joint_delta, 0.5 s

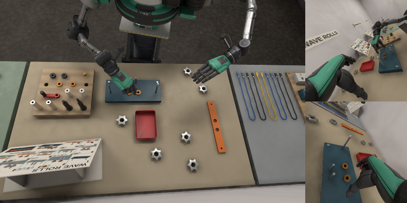R joints 21 30 -32 121 50 -76 -15, 391 -34 83, 1 6 -100, 46 89 6, 57, tips 15 -4 124, 15 92 126, 6 44 74, -10 40 66, -22 39 60. L joints 91 121 -101 129 150 -42 -80, 329 312 214, 32 -39 -87, -55 67 -50, 96, tips 15 12 123, 21 -106 124, 4 -106 125, -13 -107 122, -28 -104 102. Torso joints 322. Base. Camera 817 74 924, -41 3 -91, -13 99 9

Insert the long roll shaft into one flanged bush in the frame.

R614517601452671367470477t500516500i500484500m500500499r500500500l500500500 Lt500500500 B500500500
